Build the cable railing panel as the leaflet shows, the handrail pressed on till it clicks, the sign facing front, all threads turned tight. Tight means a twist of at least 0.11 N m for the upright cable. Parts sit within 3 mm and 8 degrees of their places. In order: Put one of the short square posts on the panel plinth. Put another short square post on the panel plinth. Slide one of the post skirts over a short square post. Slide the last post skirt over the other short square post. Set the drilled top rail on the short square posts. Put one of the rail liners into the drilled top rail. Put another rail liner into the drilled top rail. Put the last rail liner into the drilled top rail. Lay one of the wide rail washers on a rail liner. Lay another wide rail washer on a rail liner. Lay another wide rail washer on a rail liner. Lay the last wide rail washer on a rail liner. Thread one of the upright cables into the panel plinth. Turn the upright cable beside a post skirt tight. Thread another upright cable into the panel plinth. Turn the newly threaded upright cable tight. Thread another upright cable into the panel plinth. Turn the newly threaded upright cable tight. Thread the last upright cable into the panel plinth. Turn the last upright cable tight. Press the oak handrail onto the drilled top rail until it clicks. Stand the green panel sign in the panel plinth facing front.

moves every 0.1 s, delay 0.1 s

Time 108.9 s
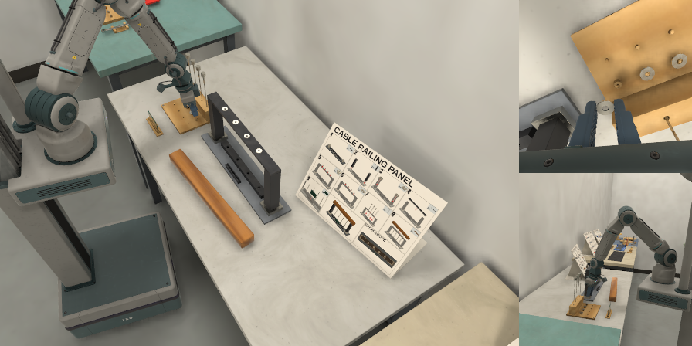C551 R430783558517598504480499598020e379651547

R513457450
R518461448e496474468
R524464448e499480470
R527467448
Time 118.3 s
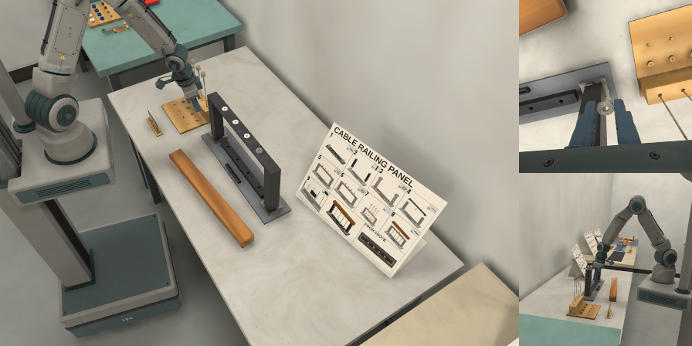C551 R437761539516598507464499593019e376634529

R529468452
R531469452
R534471453e509496482
R537475454
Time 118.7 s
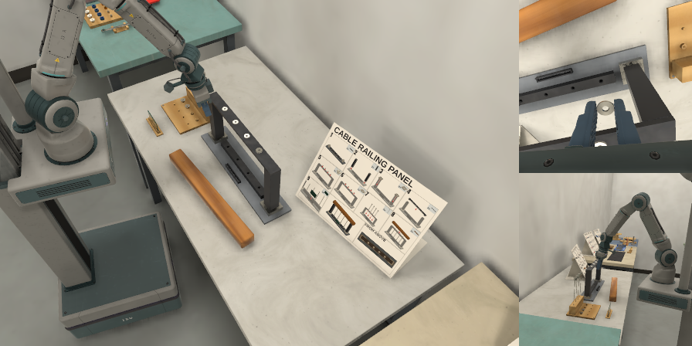C551 R450748519516598508464499593019e378629516

R542482457
R546490459
R549499462
R548505466
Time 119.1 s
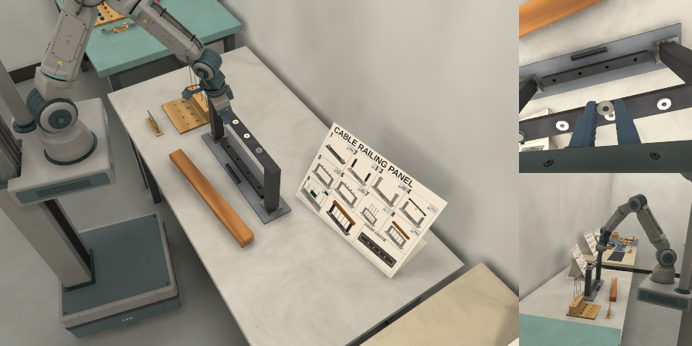C551 R468741501516598508464499593019e387631511

R539507474
R527506482e523517497
R513503491e512510500
hold
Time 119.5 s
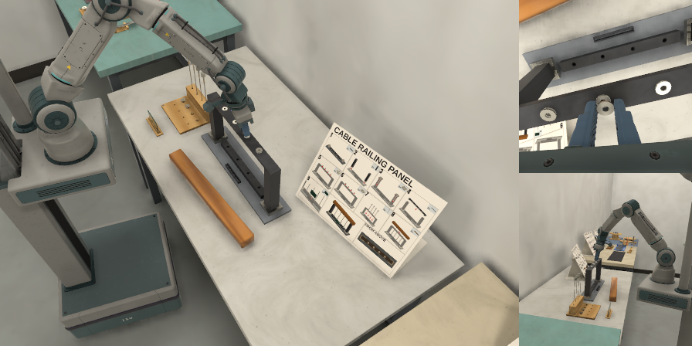C551 R483744492516598508464499593019e401640508

R500500500
hold
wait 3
R500500501
hold
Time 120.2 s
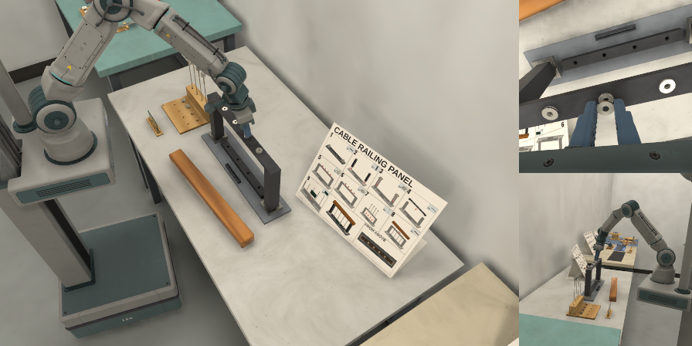C551 R483744491516598507464499593019e402641508

hold
hold
R500504500
R500507500
R500508499
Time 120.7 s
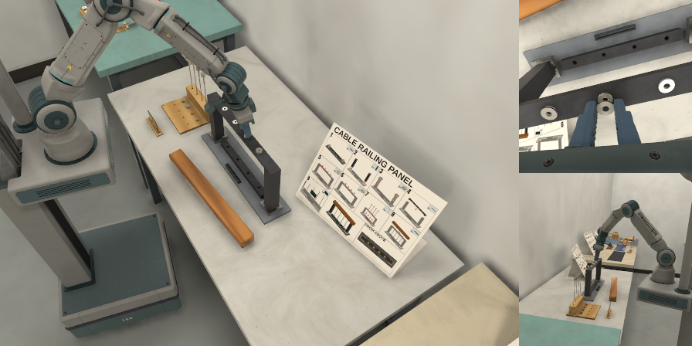C551 R483744492516598507463499593019e402641508

R500506499501500499500
R499504500
R500503500
hold
